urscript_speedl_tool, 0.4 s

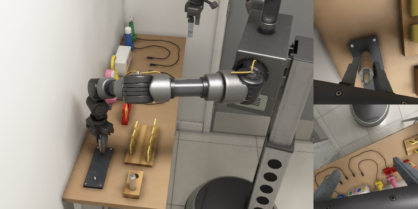R 181 824 1520, 0 100 0, -33 0 -95, 110. L -214 1157 1126, 0 100 0, 82 0 -58, 29. Base. Camera 1239, 1 64 77, 100 -2 0

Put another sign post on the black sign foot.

speedl(in_tool([0.000, 0.000, 0.000, 0.00, 0.00, 0.00]), a=5) # right
rq_move(0) # right
speedl(in_tool([0.001, 0.000, -0.014, 0.00, 0.00, 0.00]), a=5) # left
rq_move(171) # left
set_base([0.000, 0.000, 0.000])
